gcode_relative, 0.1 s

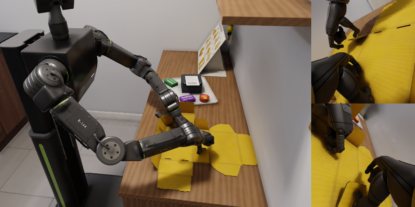R 619 -56 32, 21 5 -98, 47 87 15, 29, tips 12 11 90, 13 67 91, 5 36 62, -8 33 55, -18 32 50. L 520 31 0, 1 -1 -100, -81 59 -2, 25, tips 13 -13 90, 13 -66 91, 5 -37 62, -9 -34 56, -18 -33 50. Base. Camera 526 -858 801, -12 82 -56, 99 13 -2

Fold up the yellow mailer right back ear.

T1 G91 G1 X-1.6 Y-9.8 Z3.6 A-1.5 B-0.9 C3.5 S28.6
T2 G91 G1 X0.0 Y0.0 Z0.0 A0.0 B0.0 C0.0 S28.8
